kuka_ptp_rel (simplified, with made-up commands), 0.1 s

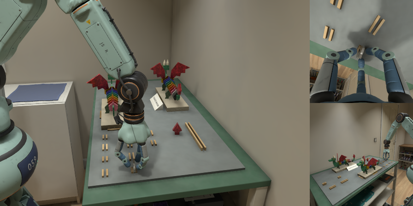R joints 12 32 113 3 30 -19, 440 -98 43, 0 1 -100, 100 8 0, 26, tips 0 -21 147, 18 11 146, -18 10 146. Torso joints 310. Base. Camera 425 -735 514, 11 91 -39, 99 -11 1

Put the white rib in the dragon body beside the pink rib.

GRIP(26.1)
